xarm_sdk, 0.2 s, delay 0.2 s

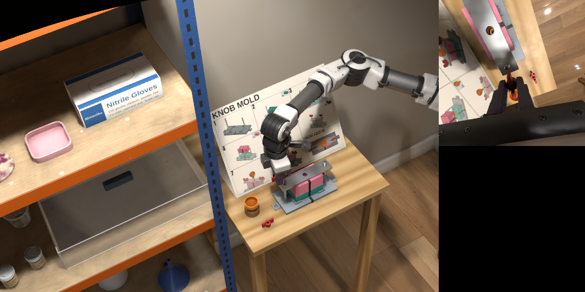R 741 336 142, 0 -1 -100, -56 83 0, 18. Base. Camera 405 1450 1611, 28 -61 -75, -94 -32 -9
arm.set_servo_cartesian([740.6, 335.6, 142.5, -179.8, -0.5, -145.6])
arm.set_gripper_position(139)
base.move(0.0, 0.0, 0.0)

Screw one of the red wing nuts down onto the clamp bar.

arm.set_servo_cartesian([732.7, 326.5, 139.1, -179.8, -0.5, -145.6])
arm.set_gripper_position(67)
base.move(0.1, 0.0, 0.0)
